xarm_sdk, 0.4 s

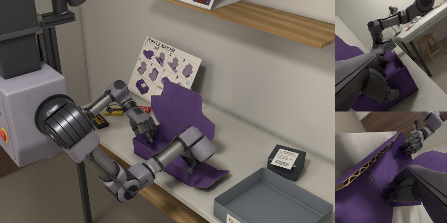R 591 -107 778, 46 14 -87, -10 99 11, 4, tips 15 47 125, 22 59 124, 5 73 122, -13 70 122, -33 72 109. L 503 119 815, 0 -33 -95, -10 94 -33, 46, tips 15 -30 124, 28 -124 115, 5 -58 126, -12 -64 122, -33 -73 109. Base. Camera -386 -1232 1872, 52 69 -50, 79 -61 -2
right.set_servo_cartesian([591.2, -106.6, 778.2, 172.7, 28.3, -177.9])
right.set_gripper_position(35)
right.move_thumb(15.0, 47.0, 124.5)
right.move_index(21.5, 59.1, 124.1)
right.move_middle(5.0, 72.8, 121.8)
right.move_ring(-12.8, 69.8, 122.3)
right.move_little(-33.4, 72.4, 109.3)
left.set_servo_cartesian([503.4, 118.9, 814.5, -161.0, -1.9, -174.8])
left.set_gripper_position(406)
left.move_thumb(15.2, -30.1, 124.5)
left.move_index(27.9, -123.9, 115.1)
left.move_middle(5.0, -58.1, 125.9)
left.move_ring(-12.3, -64.0, 122.0)
left.move_little(-33.4, -72.5, 109.4)
base.move(0.0, 0.0, 0.0)

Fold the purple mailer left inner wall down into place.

right.set_servo_cartesian([589.3, -106.2, 767.6, 173.3, 27.8, -177.6])
right.set_gripper_position(0)
right.move_thumb(19.0, 63.1, 117.8)
right.move_index(20.6, 44.0, 118.4)
right.move_middle(5.0, 73.3, 121.7)
right.move_ring(-13.1, 70.5, 122.0)
right.move_little(-33.2, 72.6, 109.3)
left.set_servo_cartesian([483.2, 115.7, 816.2, -158.3, 2.9, -178.5])
left.set_gripper_position(274)
left.move_thumb(14.9, -32.5, 124.4)
left.move_index(28.0, -126.6, 112.6)
left.move_middle(5.0, -54.8, 124.7)
left.move_ring(-12.5, -63.9, 122.0)
left.move_little(-33.2, -72.4, 109.4)
